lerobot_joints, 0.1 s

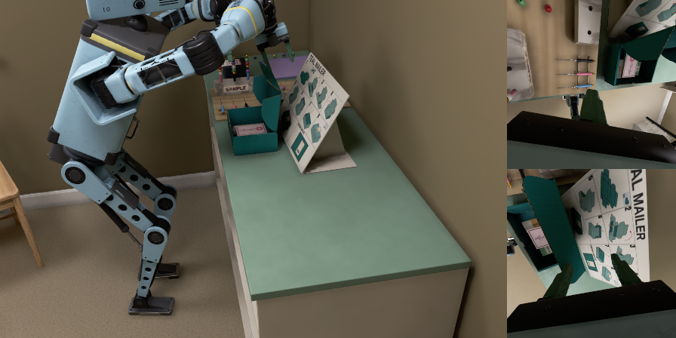R joints 140 18 -89 78 95 -91 -36, 598 -65 305, 29 3 -96, 95 10 29, 70. L joints 119 70 -72 127 106 -82 58, 413 241 217, 13 -37 -92, -4 -93 37, 0. Torso joints 385. Base. Camera 528 -1727 918, -2 85 -53, 100 0 -5
{"right_j1.pos": 139.9, "right_j2.pos": 17.5, "right_j3.pos": -89.4, "right_j4.pos": 77.5, "right_j5.pos": 94.7, "right_j6.pos": -91.2, "right_j7.pos": -35.9, "right_grip.pos": 64, "left_j1.pos": 119.0, "left_j2.pos": 70.4, "left_j3.pos": -72.1, "left_j4.pos": 127.4, "left_j5.pos": 106.3, "left_j6.pos": -81.6, "left_j7.pos": 57.8, "left_grip.pos": 0, "t1.pos": 385.2, "forward.pos": 0.0, "left.pos": 0.0, "turn_left.pos": 0.0}

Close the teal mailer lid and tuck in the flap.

{"right_j1.pos": 139.1, "right_j2.pos": 17.8, "right_j3.pos": -89.5, "right_j4.pos": 78.4, "right_j5.pos": 94.3, "right_j6.pos": -90.6, "right_j7.pos": -35.6, "right_grip.pos": 64, "left_j1.pos": 118.9, "left_j2.pos": 70.4, "left_j3.pos": -72.2, "left_j4.pos": 127.4, "left_j5.pos": 106.3, "left_j6.pos": -81.6, "left_j7.pos": 57.8, "left_grip.pos": 0, "t1.pos": 385.2, "forward.pos": 0.0, "left.pos": -0.1, "turn_left.pos": 0.0}
